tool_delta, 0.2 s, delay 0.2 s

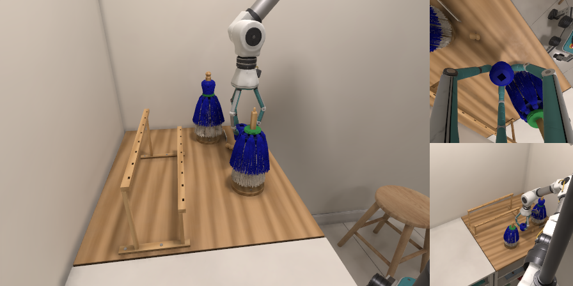R 94 361 741, 0 100 0, 41 0 -91, 48, tips 0 -30 198, 27 15 199, -27 16 199. Base. Camera 518, 0 49 87, 100 -1 0

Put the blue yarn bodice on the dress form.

R489541366499500494486t500513497i482490495m518490495 B500500500
